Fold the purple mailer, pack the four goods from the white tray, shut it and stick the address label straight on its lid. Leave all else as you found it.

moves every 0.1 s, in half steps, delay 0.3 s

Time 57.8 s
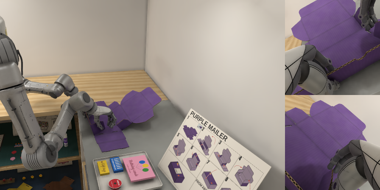C526 R459695561511599508581486557028t515530634i525573635m506574635r489574631e410666462 L428701598506598484405501468000t517459633i526446633m505445632r488445630e317660623

R514480471500470520500 Lt504465482
R511480473497468522500 Lt504465482
R511480473497468522500 Lt504465482i495515493
R513480475499470522500 Lt504465482
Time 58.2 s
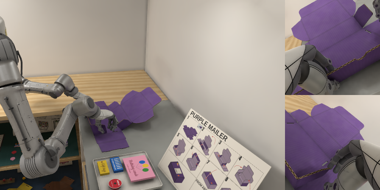C526 R461692551504599512571489569029t515528634i525573635m506574635r489574631e416660445 L428701599506598484405501468000t517459633i526446633m505445632r488445630e317660623

R513478475499470522500 Lt504465482
R515480472502468516500 Lt504465482
R522482470507466513500 Lt504465482
R526486469513466508500 Lt504465482
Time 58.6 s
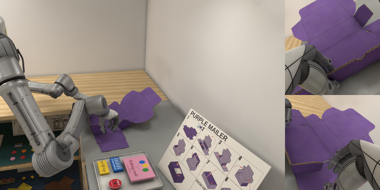C526 R462689546489599510558498582030t515528634i525573635m506574635r489574631e431648436 L428701599506598484405501468000t517459633i526447633m505445632r488445630e317660623

R530488469516468504500 Lt504465482
R532490470518468502500 Lt504465482m501505498
R534488472518468500500 Lt504465482
R534490472518470500500 Lt504465482m500505498
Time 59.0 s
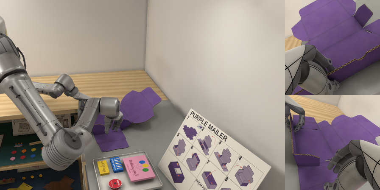C526 R466685539477597511534497594030t515528634i525573635m506574635r489574631e443633428 L428701599506598484405501468000t517459633i526447633m505446632r488445630e317660623

R532490472518470500500 Lt504465482
R527490475516474500500 Lt504465482
R522490481512478501500 Lt504465482
R511494491508486501500 Lt504465482
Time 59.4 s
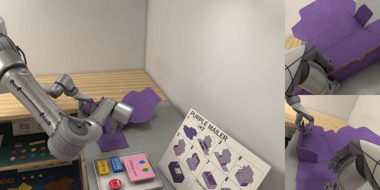C526 R472683534475595517515486598030t515528634i525573635m506574635r489574631e450620423 L428701599506598484405501468000t517459633i527447633m507445632r488445630e317660623

Lt504465482
R500500500 Lt504465482
Lt504465482
R500500500t500498500i500502500m500502500r500502500 Lt504465482
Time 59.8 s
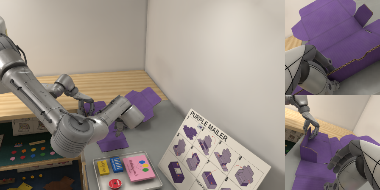C526 R477681530472593523499476597030t515528634i525573635m506574635r489574631e452617423 L428701599506598484405501468000t517459633i526447633m506446632r488445630e317660623

R498504498506502497500t499495500i500506500m500505500r500506500 L496512500494502499500t504465482
R497508494515502494500t499492500i500509500m500509500r500509500 L496506503486502496500t504465482
R495512491523502491500t499492500i500508500m500508500r500508500 L495502505481502494500t504465482
R493516491526502487500 L495494507479502491500t504465482
R493516491528504487500 L495490507479502491500t504465482e481484524
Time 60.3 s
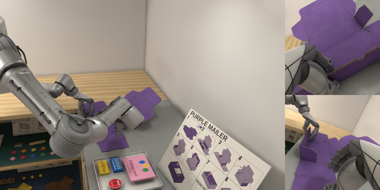C526 R477682530473593525500473596036t514525634i525577635m506577635r489578631e451618422 L428701599507598481405500468000t517459633i527446634m506445632r488445630e316660623

R493516491528504487500 L495486509481500494500t504465482
R493516489528504487500 L495490507486500496500t504465482i494516491
R493518489528502487500 L496496503492500497500t504465482
R495518489528502487500 Lt504465482
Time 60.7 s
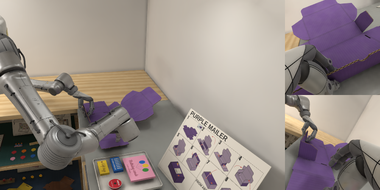C526 R477685529480589540498458591049t513518634i525583635m506584635r489584631e442624418 L428699599511594469405501469000t517459633i527446634m506445632r488445630e312658626

R495520491528504487500 Lt504466482
R495532495521504490500 L498500500t504466483i497517491
R494546501513502493500e474540529 Lt504466483
R490540515e493526527 Lt504466483
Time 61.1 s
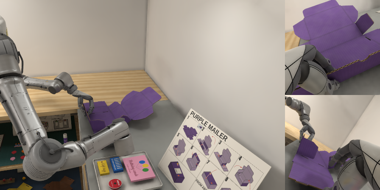C526 R476688528489581558496441581049t513518634i525583635m506584635r489584631e430636417 L428698600513592464405501469000t517458633i524445634m506445632r488444630e310656628

R486522529 Lt504466483
R486506535 Lt504466482
R484498536 Lt504466482
R489496525 L498502498504500502500t503466482
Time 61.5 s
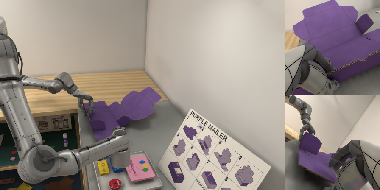C526 R475695528494574567494433574049t513518634i525583635m506584635r489584631e423644422 L428698600513592464405501469000t517458633i524445634m506445632r488444630e310656628

R495496511 L498504496511500505500t503466482
R495486505 L501504492515500506500t503466483
R495470505 L501504492515500506500t503466483m500507497
R493450511 L501506492517500506500t503466483r500503499
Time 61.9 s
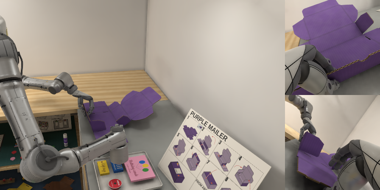C526 R473696535494574567494433574050t513518634i525583635m506584635r489584631e424646425 L428699600512593466405501469000t517458633i524445634m506445632r488444630e311656628

R492438517e522472483 L501506492517500506500t503466483
R492452515t500501501 L501510494513500506500t503466483
R495478507t500502501 L498518496510500503500t503466483
L498518498t503466483i497516492
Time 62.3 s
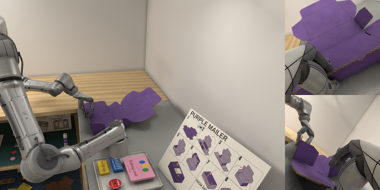C526 R472689537494574566494433574050t513517634i525583635m506584635r489584631e425644423 L428700599508597478405500469000t517458633i524445634m506444633r488444630e314658625

L496516500502500502500t504465482m500506498
Rt501503500 Lt504465482i498517492
Lt504466482
Rt501503499 Lt504466482m499506497
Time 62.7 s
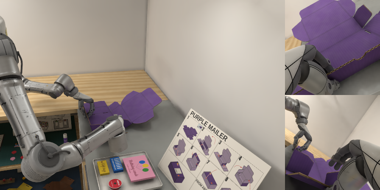C526 R471685538494574567494433574051t513517635i525583635m506584635r489584631e427641421 L428701598507598484405501469000t517458633i522445634m506445632r488445630e316659623

Lt504466482i500517491
Lt504466482
R498498504 Lt504466482
Rt500502500 Lt504466482
Lt504466482i495516492
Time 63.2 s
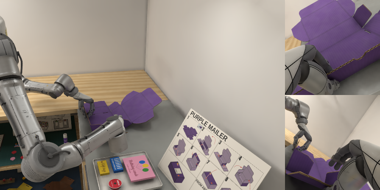C526 R472685538494574567494433574050t513518634i525583635m506584635r489584631e427641421 L428701598506598484405501469000t517458633i521445634m506445633r488445630e317659624

R500498500 Lt504465482
Lt504465482
Lt504465482i494515492
R495490505 Lt504465482
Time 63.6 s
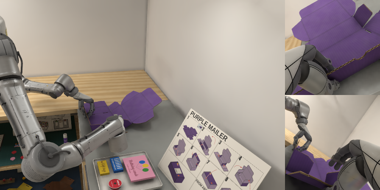C526 R472685539494574567494433574049t513518634i525583635m506584635r489584631e427641421 L428701598506599484405501469000t517458633i526446634m506445632r488445630e317659623

R490468519 Lt504465482
R484450534 Lt504466482i497517491
R478442546 Lt504466482
R478446552500502500500e544468503 Lt504466482
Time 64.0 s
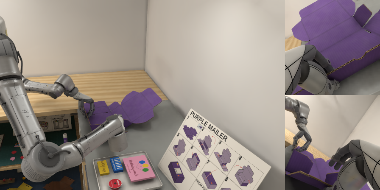C526 R471684539494574567494433574049t513518634i525583635m506584635r489584631e428641421 L428701598506599484405501469000t517458633i523445634m506445633r488445630e317659623

R477450560e551468512 Lt504466482i495516492
R476458566502500500500e549474524 Lt504466482i495516492
R474468569504500500500e546484534 Lt504465482
R473480571504500500500e541494541 Lt504465482
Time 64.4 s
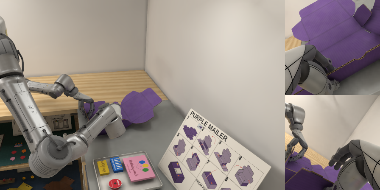C526 R467673549495575566494433574049t513518634i525583635m506584635r489584631e434635421 L428701598506599484405501469000t517458633i526446634m506445632r488445630e317659623

R471494573506500501500e530510550 Lt504466483
R471504571506500499500e512528554 Lt504466482
R474512565506500499500 Lt504466482
R483510540502500500500 Lt504466482
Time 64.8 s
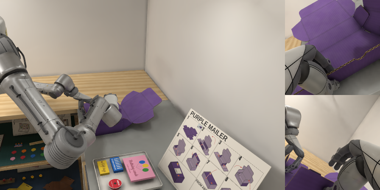C526 R463667561494574567495432573049t513518634i525583635m506584635r489584631e444631427 L428701598506599484405501469000t517458633i524445634m506444632r488445630e317660623

R501500492498502500500 Lt504466482
R519492446490502499500 Lt504466483
R530494419484500498500 Lt504466483
R533506411480500500500 Lt504466482i497517491
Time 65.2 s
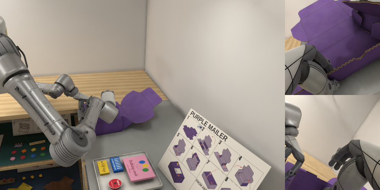C526 R459669574494571570494430571050t513517634i525583635m506584635r489584631e445637437 L428701598506599484405501469000t517458633i524445634m506444632r488445630e317659623

R533524413478500499500 Lt504466482
R528538419476500499500t500499500 Lt504466483
R529542423476500497500 Lt504466483i496517492
R527526427476498497500t500498500 Lt504466483
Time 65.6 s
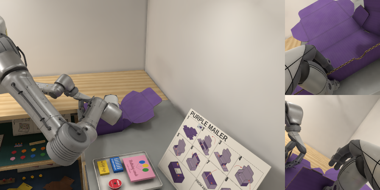C526 R465669557495579561494439579048t514520634i525583635m506584635r489584631e447627426 L428701598506598484405501469000t517458633i525445634m506444632r488445630e317659623

R526480437476498499500 Lt504466483
R518440454476498499500 Lt504466482i496517491
R508428483478498497500 Lt504466482
R500442502482498498500 Lt504466482
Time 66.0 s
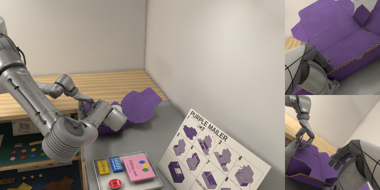C526 R470676540496588547493453588049t513519634i525583635m506584635r489584631e447618418 L428701598506599484405501469000t517458633i525445634m506444633r488445630e317659623

R497466508 Lt504466483
Lt504466483i496517492
Lt504466483
Lt504466483
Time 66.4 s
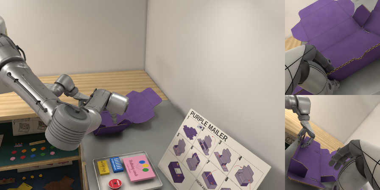C526 R473664536497594534491466594049t513518634i525583635m506584635r489584631e452605415 L428701598506598484405501469000t517458633i525445634m506444632r488445630e317659623

Lt504466482i498518491
Lt504466482
R498500502 Lt504466482
Lt504466483i496517492
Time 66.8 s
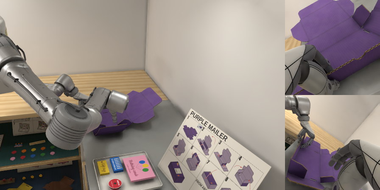C526 R472663536497594534491466594049t513518634i525583635m506584635r489584631e452604415 L428701598506599484405501469000t517458633i522445634m506444633r488445630e317659623

R498500502 Lt504466483i495516492
Lt504466482
Lt504466482
Lt504466482i492515492
R498498502t500501500i500499500m500499500r500499500 Lt504465482m500505498
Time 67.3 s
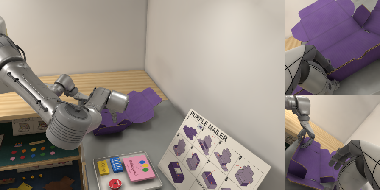C526 R472663536497594534491466594049t513518634i525583635m506584635r489584631e452604415 L428701598506599484405501469000t517458633i525445634m506444633r488445630e317659623

R495500526494496499500t501504500i500496500m500496500r500495500 L496506498t504465482
R493502558488492497500t501508500i500492500m500492500 L496498498t505465482
R491502590482490496500t501504500i500495500m500495500r500495500 L500496500498498502500t505465482i491516491
R489502607478488495500t501504500i500496500m500495500r500495500 L502496502498496500500t505465482
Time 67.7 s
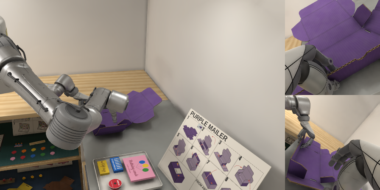C526 R472663536497594534491466594049t513518634i525583635m506584635r489584631e452604415 L429701599506599484405501468000t517459633i529446634m506445632r488445630e317660623

R486502617476486495500t500503500i500497500m500496500r500495500 L506496503500492500500t505465482
R486504617477486493500m500497500 L508498503500488500500t505465482i493517491
R486510615479486493500i500499500m500499500 L512498503500486500500t505465482r501504498
R487518609479486493500t501510498i499495499m500497499 L512500503498484500500t505466483m499507497
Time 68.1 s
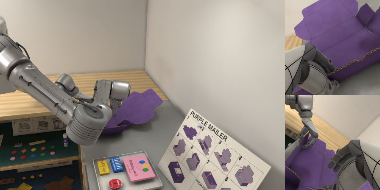C526 R471665552496597523484477596036t514524634i525577635m506577635r489578631e460613432 L429700598506599484406500467000t517459633i528446634m506444633r488444630e317660623

R489538589482490496500t500501500i500499500m500499500 L514500504500484500500t505466483
R490560563488494497500t500504500i500498500m500498500 L514500504500484500500t505467483r500503499
R494580532494496497500t499496501i500502501m500501501 L512498501500488500500t505467483
R497588510 L506500499500492500500t505467482m500508496
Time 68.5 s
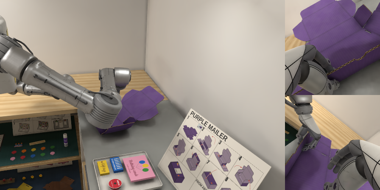C526 R469668578498600504472496596025t515531633i525572635m506573635r489574631e469616462 L432700599508598484410500457000t517458633i523444634m506444633r489444630e320662619

R498592498 L502500498t505467483
R498590496m500501500 L500502498t505467483
R496576498 L500502500t505467483
R498558498 Lt505467483r500503499
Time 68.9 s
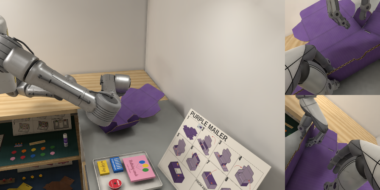C526 R468685584499600499470501595029t515528634i525573636m506573636r489574631e467622475 L434700600509598485413500450000t517458633i523444634m505444633r489444630e322664615

R498542500 Lt504467483
R500534498 Lt504467483
R498522498 Lt504467483
Lt504467483r500504499
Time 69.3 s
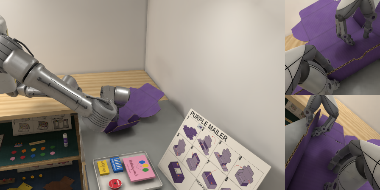C526 R468700584499600500470500595030t515528634i525573636m506574636r489574631e463630477 L435700600509598485413500450000t517458633i523444634m505444633r489444630e322664615

Lt504467483
Lt504467483
Rt500501500i500502500 Lt503471486i498516492m500507497
L498500500t501487496i499507498m500503499r500501499
L498498500t500501500i500499500m500499500r500499500
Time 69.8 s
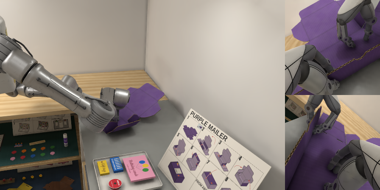C526 R468701584500600500470500595030t515527634i525573635m506573635r489574631e462631478 L434700600509598485413501450000t517458633i523444634m505444633r489444631e323664615

L498498500
Rt500504500i500499500m500499500 L498494500t500500499r500499500
Rt500508499i500496500m500498500 L494474497t500499499i500499500m500499500r500499500
Rt501512498i499494499m500497499 L489450495t500501499i500498500m500498500r500498500e505494513
Rt501511498 L483428494t499504499i500493500m500493500r500493500e506492517
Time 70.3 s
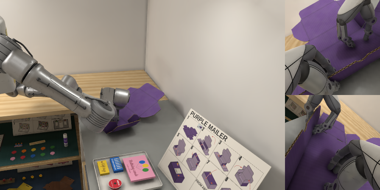C526 R468701584500600500470500595030t515527634i525573635m506573635r489574631e462631478 L434700600509598485413500450002t517460634i523443635m505443633r488443631e322664615

Rt501509498i499496499m500499500 L483416494t499509500i501489500m500489501r500491500e512492518
Rt500505499i500501500m500501500 L490418513502502502500t498512501i501487501m501488502r500490500e523486527
Rt500502500 L501430538503502506500m501491502r500489501e533478542
Rt500501500i501503501m500502501 L514452570505504511500t499503501
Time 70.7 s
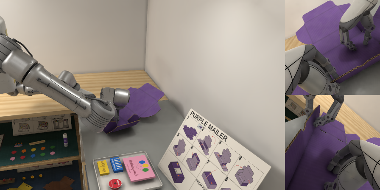C526 R468701584500600500470500595026t515529634i525571635m506571634r489574631e462631478 L432694599509598485414500450005t516463633i523441634m505441633r488441631e322663616

L527476592507506511500t500499500
L534488603509506511500
Rt500501501 L536492605509506511500
Rt500500501i500504501 L538496603508504513500
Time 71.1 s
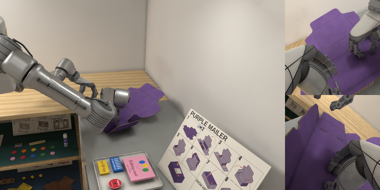C526 R468702584500600499470501595023t515530633i524569634m506571634r489574631e462631478 L432678606505599487413498451031t514475634i524427635m506427635r488427631e328659624

L540502603507504513500
L545518596502502514500
L552536589498502514500
Rm500502501 L557550577496500516500
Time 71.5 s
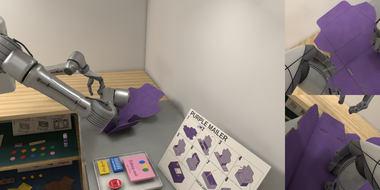C526 R468701584500600499470501596024t515529634i525569634m506571635r489574631e462631478 L439677627496600493411493455030t515473634i524427635m506427635r488426632e335650636

L556558569494498515500
Rt500500501i500503501 L543562547495498511500
L527564523497498506500
L517560496
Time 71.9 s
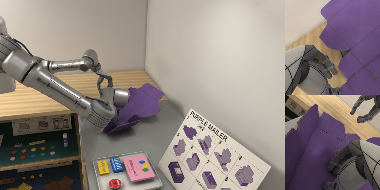C526 R468701584500600499470501595025t515529634i524570634m506571635r489574631e462631478 L449683646484598492412482456030t515473634i524427635m506427635r488426632e347642641

L515550478e517510480
L508524465
L501496460502500496500
L487476460505500493500
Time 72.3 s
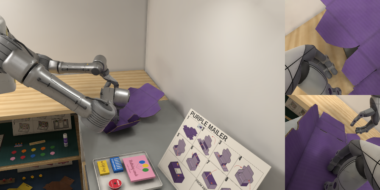C526 R468701584500600499470501595025t515529634i524570635m506571635r489574631e462631478 L455695653478597488414475456030t515473634i524427635m506427635r488426632e356641639

L476468463505500493500
Rt500499500 L473466456505500491500i501500500
L478468447505500489500
L491474439506502487500
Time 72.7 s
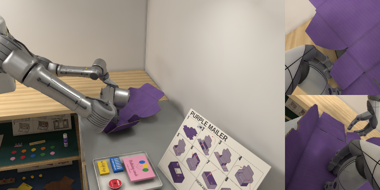C526 R468701584500600499470501595026t515529634i524570635m506572635r489574631e462631478 L456696645481598490413478455030t515473634i524426636m506427635r488426632e354643637

L504482434506502487500
L518494434505500489500i500501500
L531506439505500491500
R498516498 L538518450505500493500
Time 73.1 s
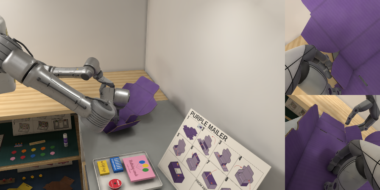C526 R468701584500600499470501595026t515528634i524570635m506571635r489574631e462631478 L452690635489599494412488454030t515473634i525426636m506427635r488426632e347648635

L537526462505502493500
L511510489500502496500
L480486518498500504500
L462478548495500509500e479482540
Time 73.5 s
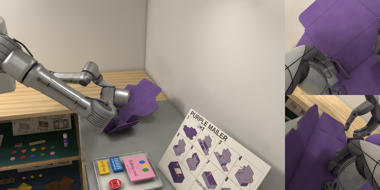C526 R468701584500600499470501595026t515528634i524570635m506571635r489574631e462631478 L457690623497600498411496454030t515473634i525427636m506427635r488426632e350652627

L459486559495500511500e476478546
L454486549498502502500
L447482524503506490500
L442476499508508481500
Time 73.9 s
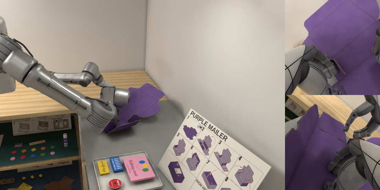C526 R468701584500600499470501595026t515528634i524570635m506571635r489574631e462631478 L456690625495600498411495455030t515473634i525427636m506427635r488426632e349651629

L440470483511510475500
L439468475511510473500
L441468473511510473500
L450474478511508477500
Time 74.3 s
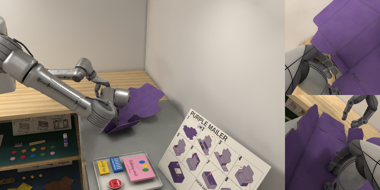C526 R468701584500600499470501595026t515528634i524570635m506571635r489574631e462631478 L446686631500600500409500458030t515473634i525427636m506427635r488426632e336651635

L462480483508506481500
L477488487505504489500
L491496495
hold
